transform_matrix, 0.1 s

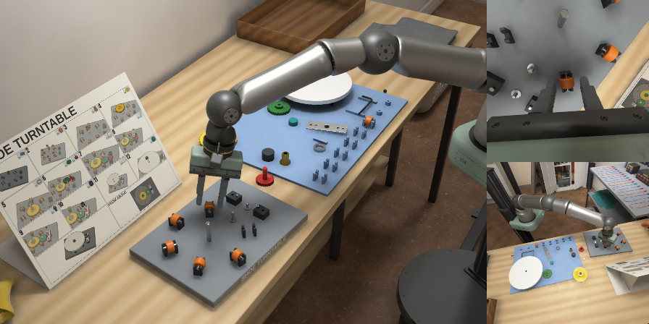R 786 -162 59, 23 7 -97, 87 -46 18, 36. Base. Camera 1254 827 1003, -39 -69 -61, -87 50 -1
matrix: 0.439 0.867 0.234 0.786 0.883 -0.465 0.067 -0.162 0.167 0.178 -0.970 0.059; gripper: 0.036
base: 0.000 0.000 0.000

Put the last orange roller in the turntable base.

matrix: 0.396 0.891 0.222 0.755 0.906 -0.419 0.063 -0.168 0.150 0.176 -0.973 0.081
